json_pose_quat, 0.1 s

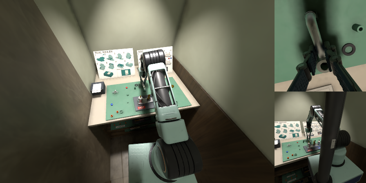R 677 17 50, 0 0 -100, -12 99 0, 19. Base. Camera -2 129 712, 66 -5 -75, -8 -100 0
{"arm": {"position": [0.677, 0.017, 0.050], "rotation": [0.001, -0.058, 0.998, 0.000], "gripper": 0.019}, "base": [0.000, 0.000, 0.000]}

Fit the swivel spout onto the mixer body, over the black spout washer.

{"arm": {"rotation": [0.000, -0.058, 0.998, -0.001], "gripper": 0.009}}
